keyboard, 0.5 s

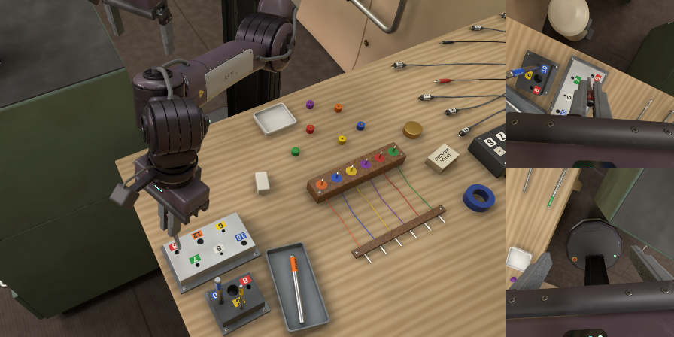R -210 570 720, 0 100 0, -89 0 46, 110. L -127 637 343, -14 98 -16, -74 0 67, 7. Camera 784, 1 81 58, 100 -1 0

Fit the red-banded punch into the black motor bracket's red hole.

L> d81 r5 s40 q9 x7
